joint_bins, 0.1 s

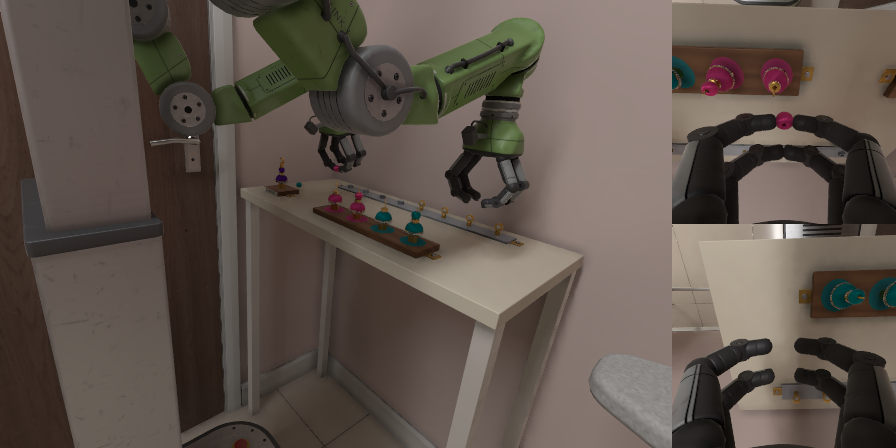R joints 7 -22 59 75 121 147 24, 443 -239 105, 0 0 -100, 1 100 0, 21, tips 19 -19 131, 18 18 131, -18 19 131, -18 -18 130. L joints -19 -23 36 108 125 133 57, 418 104 109, 26 0 -96, 0 100 0, 13, tips 18 15 130, 18 -15 131, -18 -6 130, -18 7 130. Torso joints 835. Base. Camera -159 -523 257, 63 70 -32, 76 -65 7

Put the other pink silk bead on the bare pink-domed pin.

128 128 128 128 128 128 128 43 128 128 128 128 128 128 128 128 128 128 128 128 125 127 126 129 128 127 132 0 128 128 128 128 128 128 128 128 128 128 128 128 128 128 128 128
